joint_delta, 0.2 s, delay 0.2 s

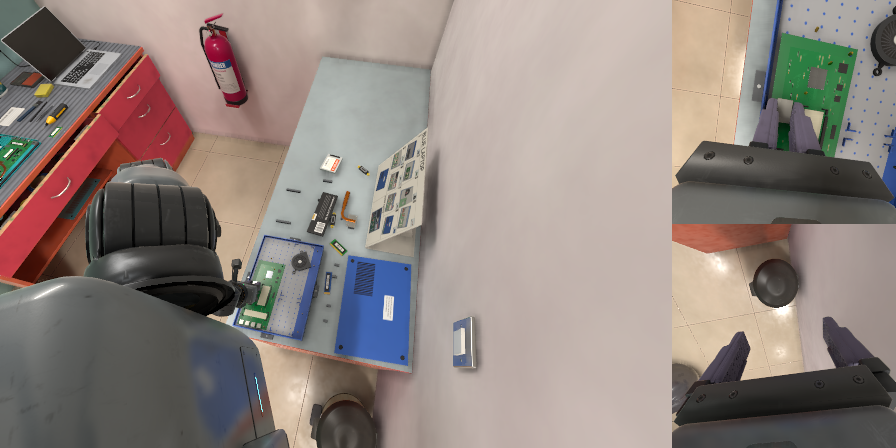R joints -34 60 -43 135 -5 -65 -167, 114 -223 160, 12 4 -99, 87 -49 9, 94. L joints -31 54 -73 101 56 -50 -81, -2 380 35, 22 37 -90, 86 -51 0, 19. Torso joints 648. Base. Head 70 63. Camera 181 60 961, 15 43 -89, 94 -33 0

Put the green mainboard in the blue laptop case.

L500500501498498501502515 B500500500 E500500
